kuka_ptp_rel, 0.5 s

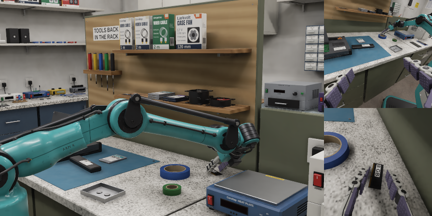R joints 65 74 107 49 88 91, 530 -784 19, 69 30 -66, 39 -92 0, 42. L joints 25 15 139 70 104 107, 441 110 200, 16 -93 -33, -89 -28 36, 116. Torso joints 93. Camera -830 -598 471, 99 1 -16, 1 -100 -1

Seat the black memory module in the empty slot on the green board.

R: PTP_REL {A1 0.02, A2 -0.59, A3 0.23, A4 -0.01, A5 -0.18, A6 0.25}
R: GRIP(32.3)
L: PTP_REL {A1 0.10, A2 0.01, A3 0.03, A4 0.03, A5 0.09, A6 -0.04}
